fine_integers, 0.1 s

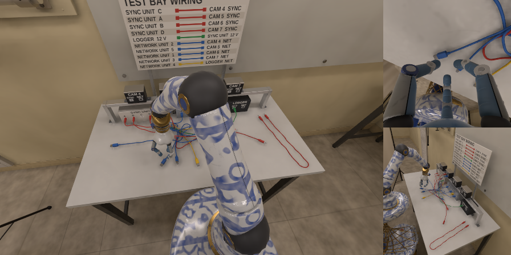R 422 209 865, -21 4 -98, 3 -100 -5, 32, tips 0 -24 147, 20 12 147, -21 12 147. Base. Head -8 50. Camera 16 140 1524, 64 -9 -77, -14 -99 0
42188,20888,86523,-30802,-564,3216,3155,0,-2371,14651,2033,1169,14668,-2088,1217,14693,0,0,0,-1397,8720

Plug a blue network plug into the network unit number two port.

41912,21030,85347,-30606,1779,3140,3205,0,-2344,14676,2032,1184,14638,-2017,1191,14671,6,-9,-5,-1400,8720
